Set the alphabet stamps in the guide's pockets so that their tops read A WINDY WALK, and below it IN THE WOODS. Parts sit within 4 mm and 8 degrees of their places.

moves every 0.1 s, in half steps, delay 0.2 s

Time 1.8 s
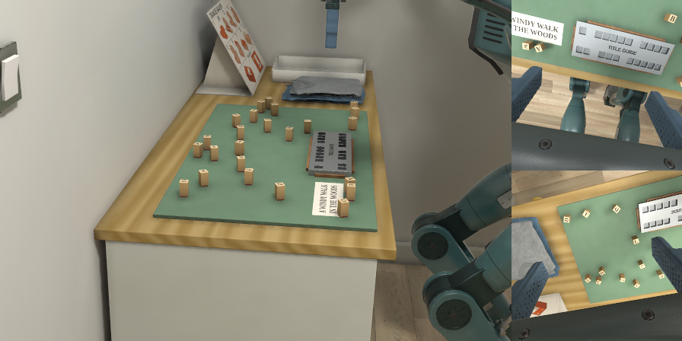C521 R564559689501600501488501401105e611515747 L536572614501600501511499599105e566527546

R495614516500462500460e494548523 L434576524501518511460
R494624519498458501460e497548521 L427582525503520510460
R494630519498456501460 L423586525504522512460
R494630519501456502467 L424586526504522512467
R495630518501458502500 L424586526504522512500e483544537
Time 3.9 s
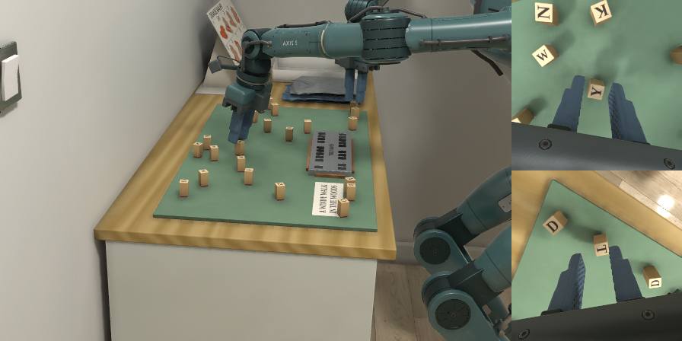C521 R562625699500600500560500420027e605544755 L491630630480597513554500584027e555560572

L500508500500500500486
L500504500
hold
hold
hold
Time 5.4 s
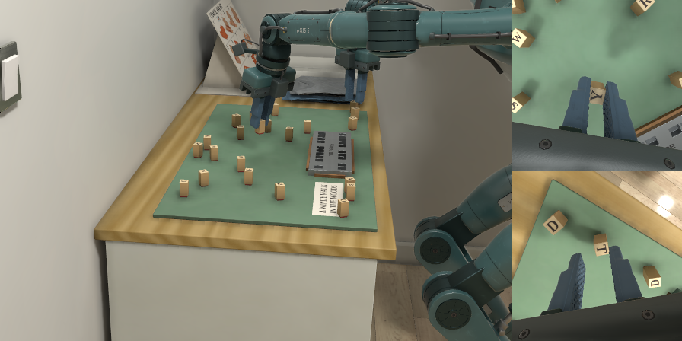C521 R562625699500600500560500420027e605544755 L508620632486597520584501555015e557554559

L604508511499574498500e508502471
L589516509499564498500e506504481
L566516508501548497500e504508489
L540514505501530497500
L519510502500514500500
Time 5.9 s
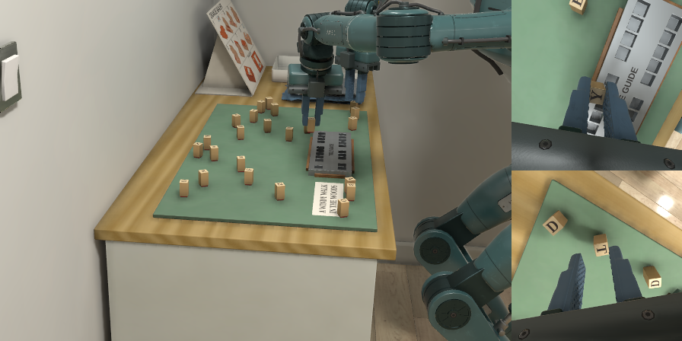C521 R562625699500600500560500420027e605544755 L533621635501597524600500496015e559555552

L507504501500504500500
hold
hold
R503502496 L501520502
R504508494500502500500 L503538505
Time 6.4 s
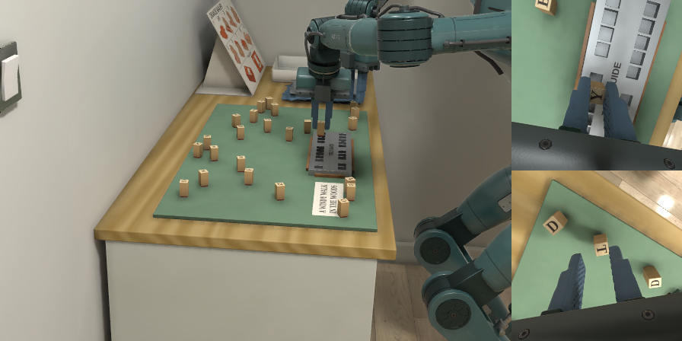C521 R562625699500600500560500420027e605544755 L536622635503597524599500489015e559556551

R504522494 L502538504
R503532496500502500500 L501530502
R499530498 L500522500
R500524500 L500516500
R500514500 L500510500
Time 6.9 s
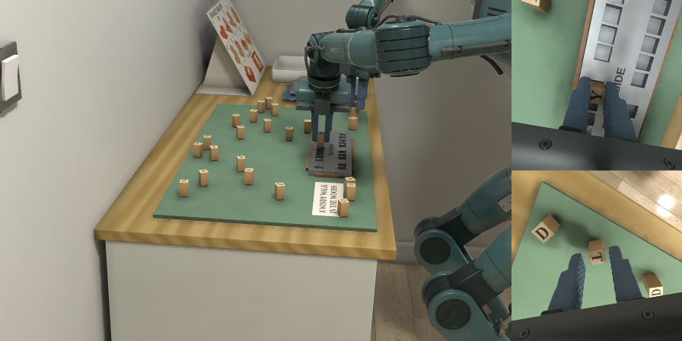C521 R563630698500600500559500419027e603546754 L536630636503597524599500489015e559560552

R500508500
hold
hold
hold
R500500500500500500486 L497502499500500500512
hold
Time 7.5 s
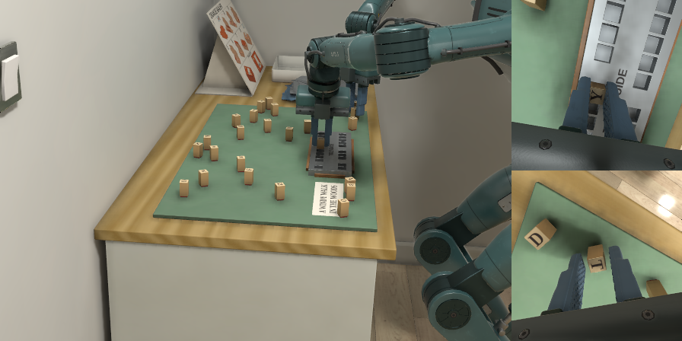C521 R563633698500600500559500419027e602547754 L536632636503597524599500489015e559561553

hold
hold
R500488500500500500495 L503486501
R500468500e509480505 L503464501
R497454486500512500500e501474497 L495454485498488501500e505470488
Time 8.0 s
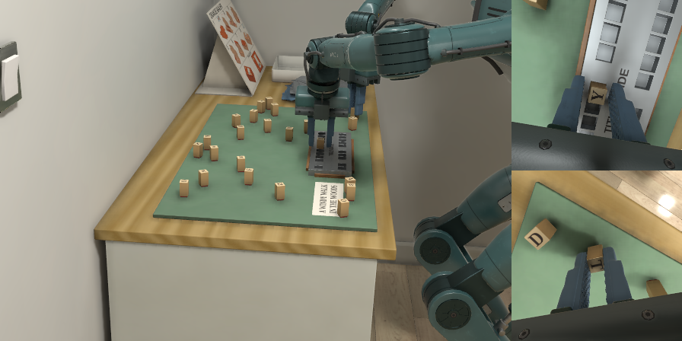C521 R563632698500600500559500419015e603547754 L536631636503597524599500489027e559561553

R494450461500532500500e480476481 L483462461496468500500e509468473
R488454435500554500500e456474461 L474474437493446499500e515474459
R484464412499572498500e438478441 L467482416492428497500e522480449
R479474399499584498500e432480429 L463488402492418497500e523482446
R480490392499590498500 L459496395491412495500e524486455
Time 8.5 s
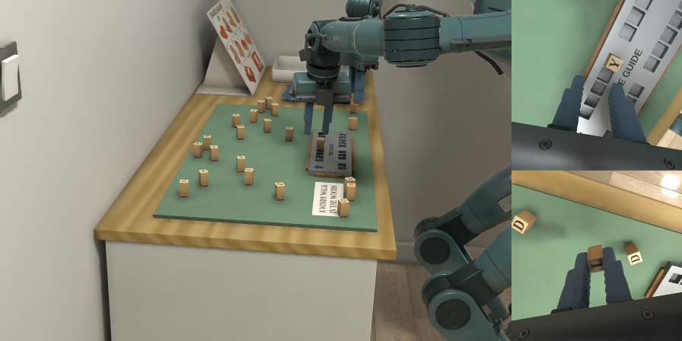C521 R560620685500600500525500403015e594540746 L531622623495598519596500528027e562554544

R479498390497594499500 L460500392489408492500
R479500390498594501500 L460500392491408491500
R479500390500594500500 L463502393493408490500
R481500389499594498500 L464500395495408489500
R480500392497594499500 L467504402497414490500e516498479
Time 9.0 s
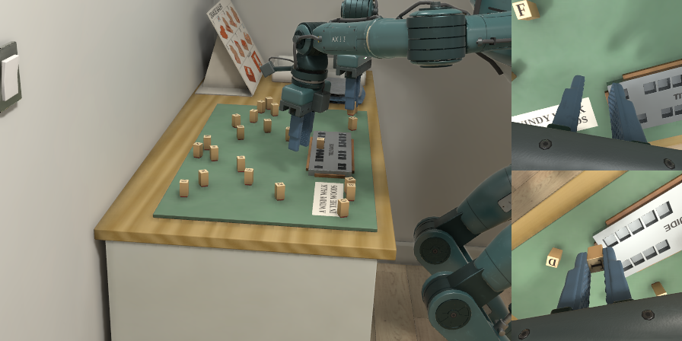C521 R554619658500600501449501414015e579538727 L520621596492600505549500587027e567552534

R479500390498594501500 L470512412500422491500e514500482
R480504396500588500500 L475516432501438493500e508506489
R482510409500578500500 L483518452500458496500e503506496
R484516427498564501500 L491514473500476496500
R489516450498544501500
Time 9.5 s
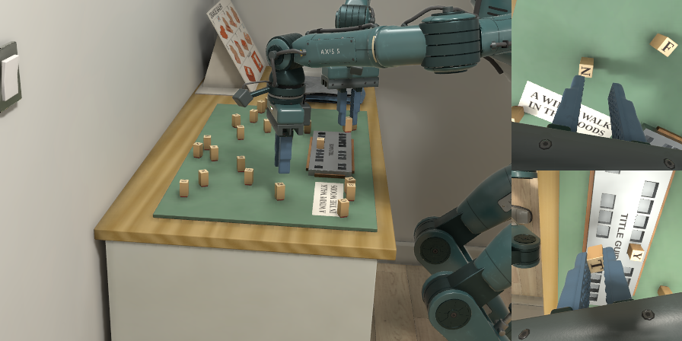C521 R548619628501600501402501483015e570539698 L512624573499600500480500598027e571553529

R494512474500526500500
R498504492
R499500498
hold
hold
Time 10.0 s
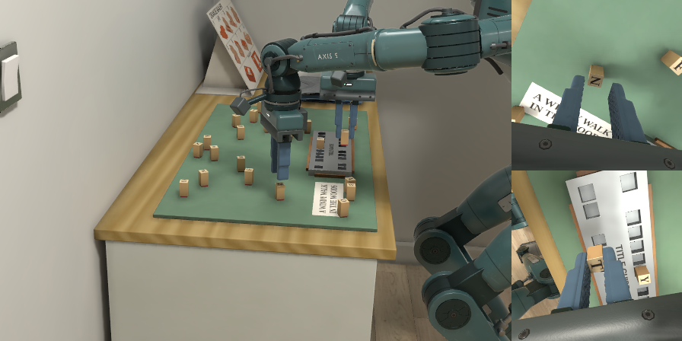C521 R546622619500600500401500512015e569543686 L511625571501600500473500596027e571553529

R497520504
R496540504500502500500 L500504500
R496540502 L499520498
R498530501 L501534497500498500500
R500522500 L501534497
R500516500 L500524500
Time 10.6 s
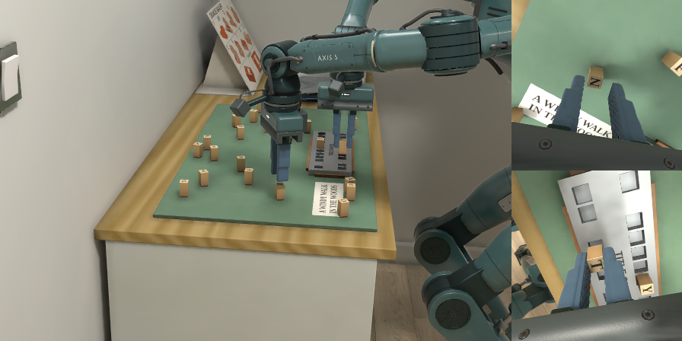C521 R545629619500600500401500513015e569547685 L511628571501600500473500596027e571555529

R500510500 L500514500
R500506500 L500508500
L500504500
hold
hold
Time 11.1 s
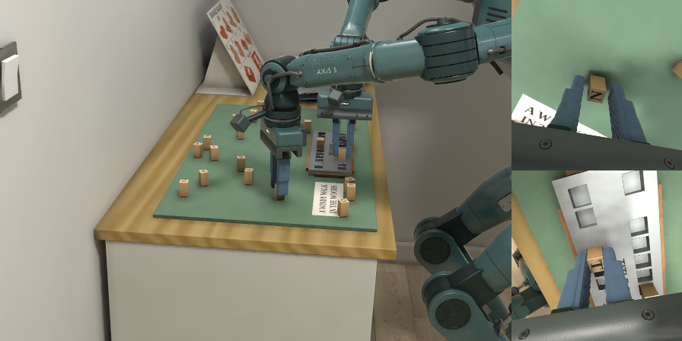C521 R546632619500600500401500513015e569549685 L511633570501600500473500596027e571557529

hold
R500500500500500500512 L500500500500500500485
hold
hold
hold
R500490500 L500488500
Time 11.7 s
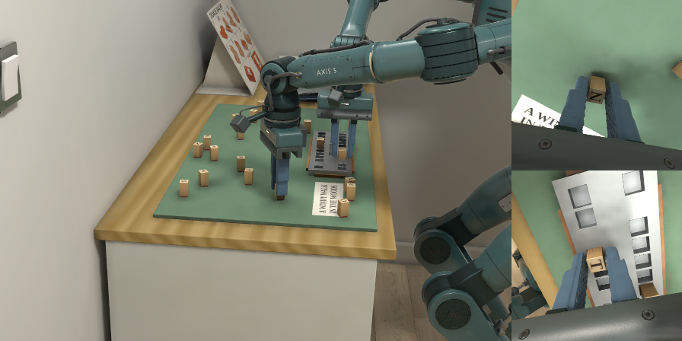C521 R546632619500600500401500513026e569549685 L511633570501600500473500596015e571557529

R500468500 L500468500500500500496
R494458514500498500500 L508454507500512500500
R483462542500494500500e502470541 L520450522500532500500
R470472570500488500500e503474561 L532454538500554500500
R463478592500484500500 L543460550500572500500
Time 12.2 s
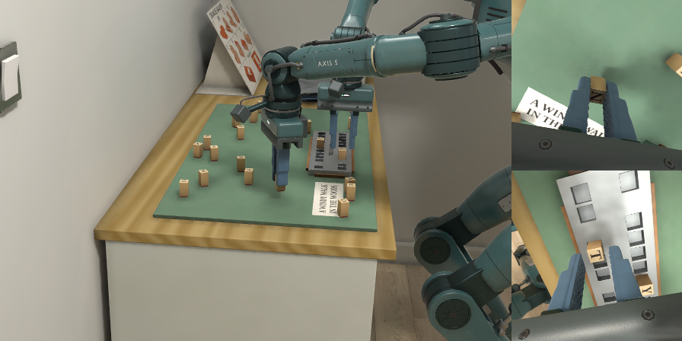C521 R545627620500600500401500512027e569545686 L512627571500600500476500597015e572555528

R458486605500484500500 L548472557500584500500e499480503
R452494615500484500500 L552488561500590500500
R453498617500482500500 L553498563499590498500
R451500618500482500500 L554500565499592498500
R452500615501482502500e520502564 L554500565500592500500
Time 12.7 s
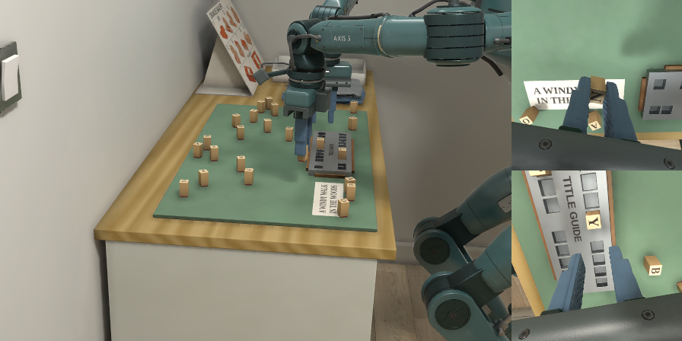C521 R534621649500600500400500497027e572542712 L525618586500600500551500586015e571550529

R452500615501482502500e521502556 L553502563500592500500
R450500616501482502500e520508550 L549506558500588500500
R453502617500482500500e519514544 L544516552500578500500
R456504609500482500500 L536520540500560500500
R461510597500484500500 L525518528499540498500
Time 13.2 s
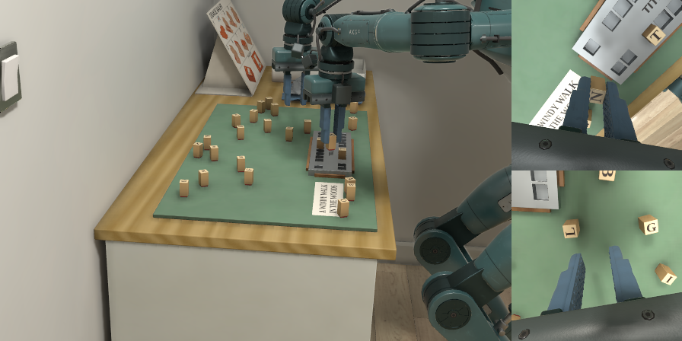C521 R523622678500600500402500481027e577544725 L539619602500600500597500524015e568550533

R468516576501488502500 L514512515501524497500
R479518553503492501500 L505504506
R487514529
R494506510500498500500
hold
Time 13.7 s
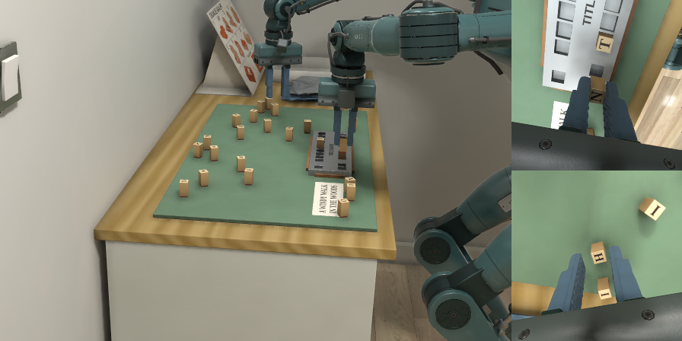C521 R514625703500600500405500469027e580549731 L545622609501600500599499489015e565552538

hold
hold
R500500500
L500504500
L500518500
R500504500 L500534500498502501500
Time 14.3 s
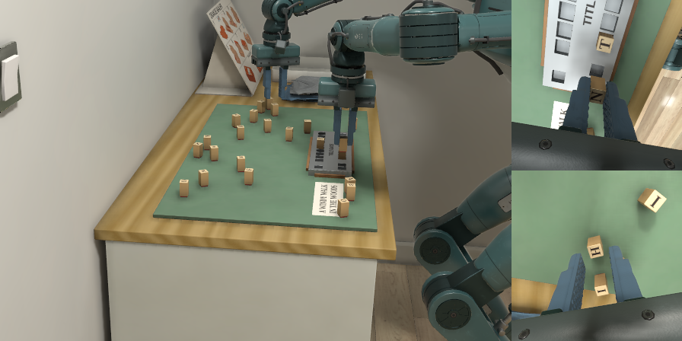C521 R513625704500600500405500468027e580550731 L545623609501600500599499490015e565552537

R501518502500498500500 L500536500
R502534504 L501530502
R501534502 L501522502
R500526500 L500516500e498498501
R500514500e498502496 L499510498e500500500
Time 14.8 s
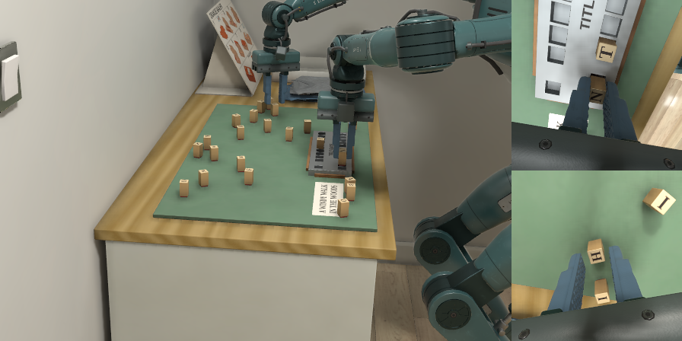C521 R513630704500600500406500467027e580552730 L545630609500600500599500489015e565556539

R500508500500500500485 L498504501500500500512e500504500
L500502500
hold
hold
R500496500 L500496500
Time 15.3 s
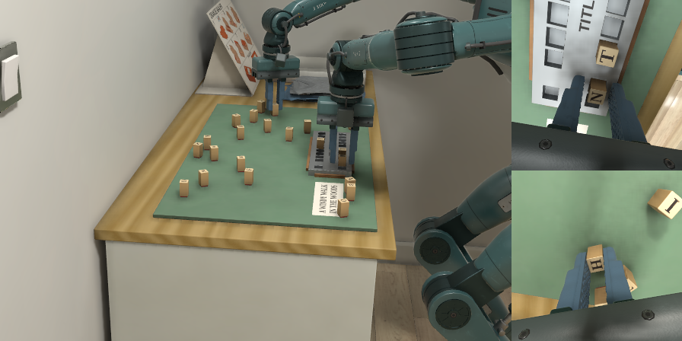C521 R513633704500600500406500467015e579553730 L545632609500600500599500489027e564556539

R500478500500500500496 L500478500
R503458496 L495460498503496501500
R512450474500504500500 L471460486507482501500
R524452448500508500500 L444468472511464499500
R534458423500512500500e502480499 L413474460514446502500e515492477
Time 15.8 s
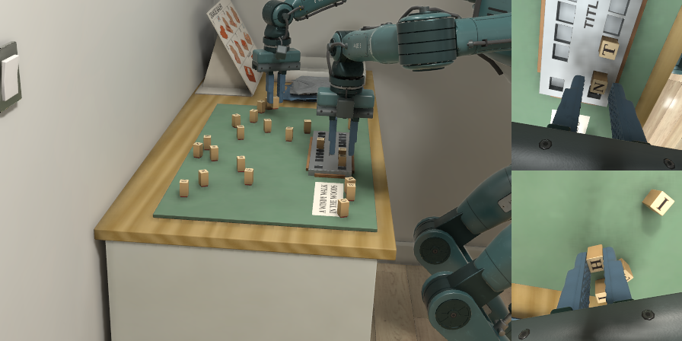C521 R514626702500600500405500468015e580549731 L542626608500600502600500495027e566554537

R543464405500516500500e493466481 L392480453517432503500e514496480
R546480395501518497500 L379488448519426506500e510506484
R546494390501518497500 L373496442521424510500e505508493
R547502392499518498500 L371500441518424514500
R548500389498518501500 L371500441515422517500
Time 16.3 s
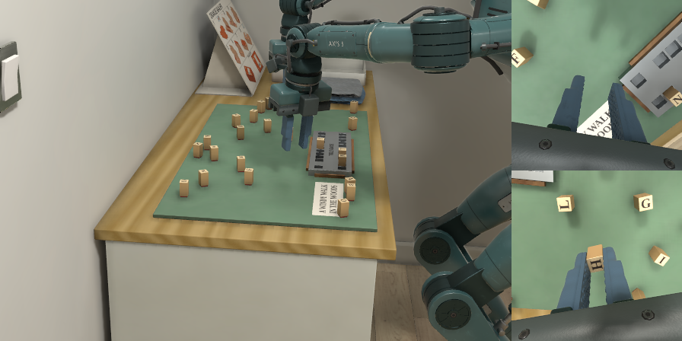C521 R524618679500600501402500481015e579542727 L516621596492599514587500549027e569554532

R548500389500518500500 L370500439513422518500
R548500389499518498500 L369500438510422520500
R547500392499518498500 L383506444505430520500e469506551
R547502392499518498500 L398510452504440518500
R543508401498516501500 L426514463503456514500
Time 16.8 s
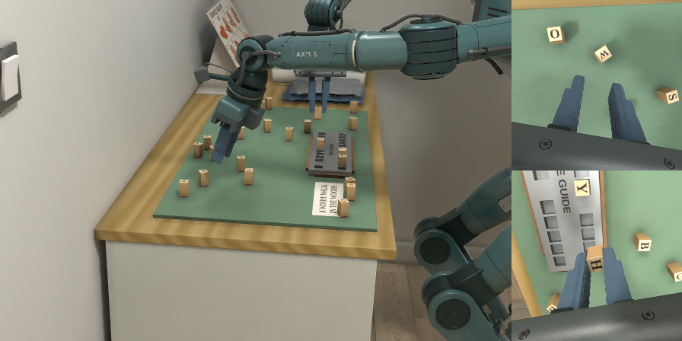C521 R536618648500600500400500498015e573540711 L480621580467594512532499595027e565557537

R537514417498514501500 L453520476500472509500
R527516438500512500500 L475512490498486505500
R516518461500508500500
R509512482
hold
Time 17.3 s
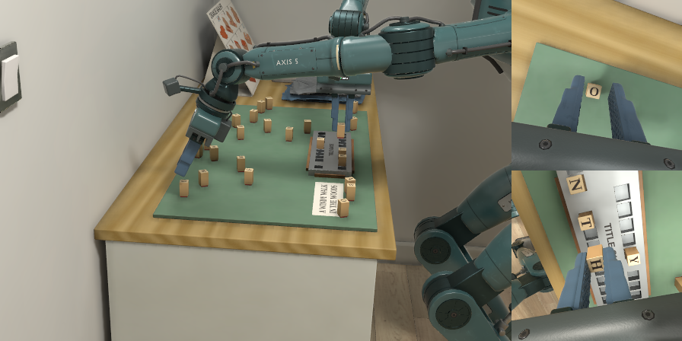C521 R545621625500600500401500511015e569540693 L465624572457590502502499600027e560560549

R500500500
hold
R500502500
R500518500500498500500
R500534500 L500504500
R500536500 L500520500
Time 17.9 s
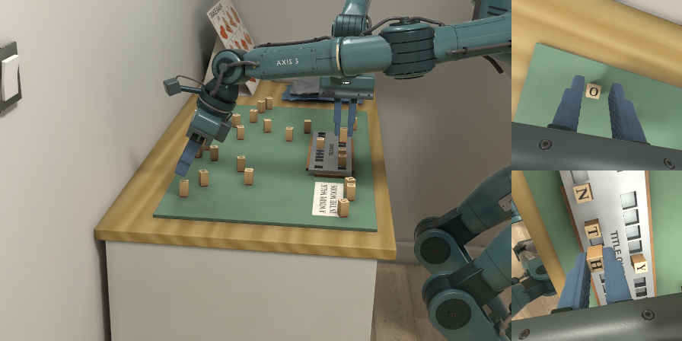C521 R546624624500600500401500511015e569542690 L466624572456590501503500600027e560560549

R500530500 L500538500
R497522499 L500536500
R500516500 L500526500
R500510500 L500514500
R500506500500500500512 L500508500500500500485
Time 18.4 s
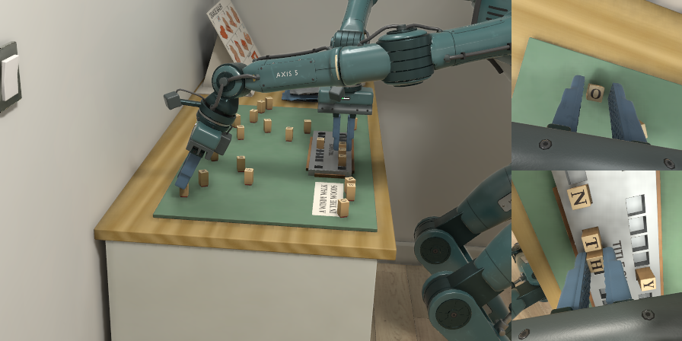C521 R546631624500600500401500511015e569546689 L466631572456590501503500600027e560564551

L500504500
hold
hold
R500496500 L500498500
R500480500 L500480500500502500496
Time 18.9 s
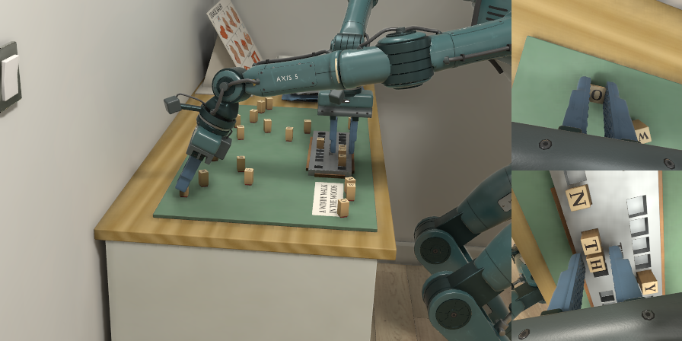C521 R546632624500600500401500511027e569547689 L466633572456590501503500600015e560565551

R500460504500502500500 L500458500
R505458529500518500500 L506448504500504500500
R510468557500536500500e509460554 L512450512500512500500
R516476586500554500500e517456579 L525456528500530500500e513472467
R519480607499566498500e523460596 L540462545500548500500
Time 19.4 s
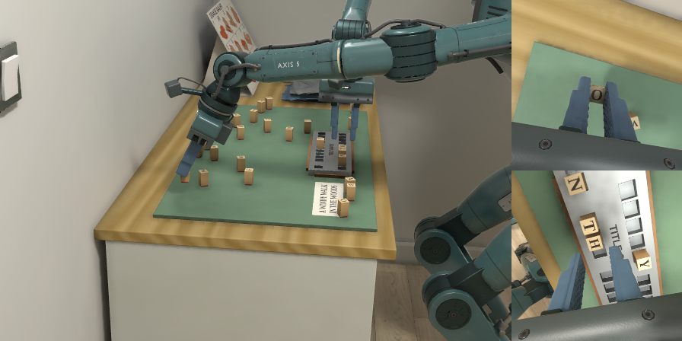C521 R547625628500600500402500520027e569543693 L466624573456590503506500600015e560561549

R523488618499574498500 L559476565500568500500
R523498623502576499500 L572492578500584500500
R523502623502578499500 L584502584499592498500
R523502623501578497500 L588502588499596498500
R523500623499578498500 L590502587502598499500e502512499
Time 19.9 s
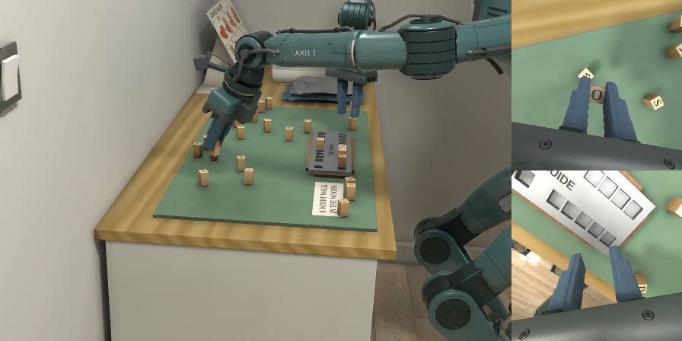C521 R553621659499600500435500576027e577533718 L481617589465590526561501579015e565557538

R522500625500578500500e575508602 L592502586502600499500e493510512
R523500623502578499500e582534602 L593500584499598498500e484510526
R522502621501576497500e591550598 L592502582499596498500e477510538
R520508613501570497500e590550578 L591502580500598500500e477510549
R516516597502560499500 L592500577500598500500e475508557
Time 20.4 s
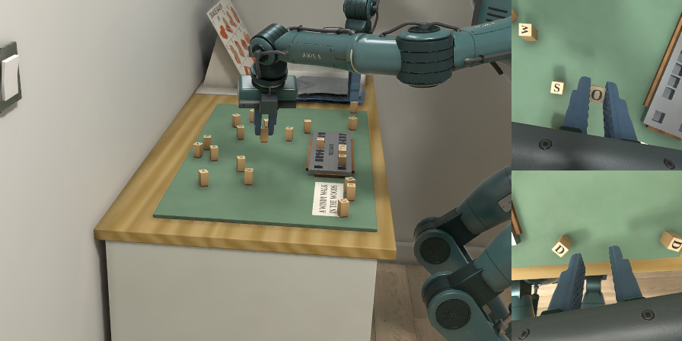C521 R561621696500600499511501599027e602537752 L509618614505590543599500490015e564561541

R512520570502544499500 L591500576500598500500e472506570
R509520545500528500500e532520520 L587500573500598500500e472504579
R504512522500514500500e516516510 L586502571499598498500e476500588
Re504508503 L585502569499596498500e480500595
L575508561500586500500e488502588
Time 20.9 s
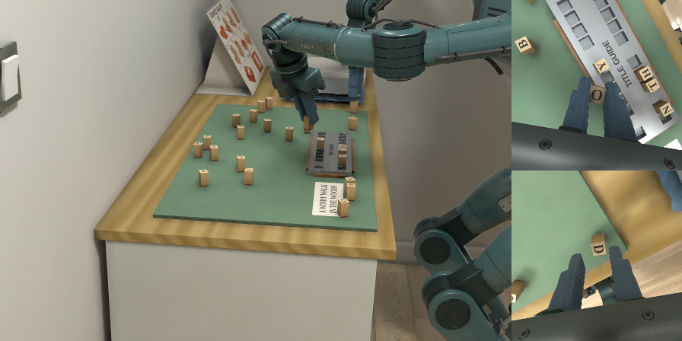C521 R565626712500600499547501588027e616544761 L535618635538590522550500414015e557562561

L561516552500574500500e495506580
L544520539500554500500e500508563
L528520524500534500500
L515512513502516499500
hold
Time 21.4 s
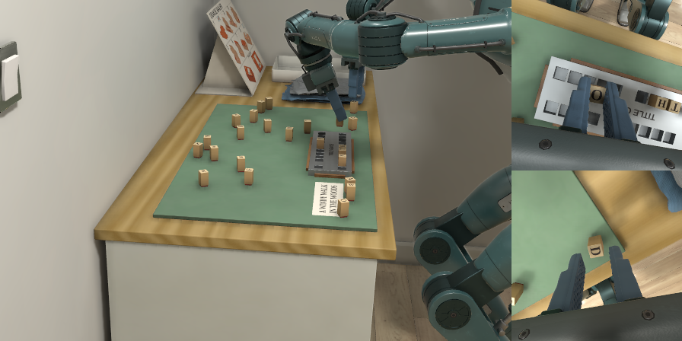C521 R565626712500600499547500588027e616544761 L549621647544590497494500400015e555563579

L500500500501500502500
hold
hold
L499516498
R500504500 L499534498
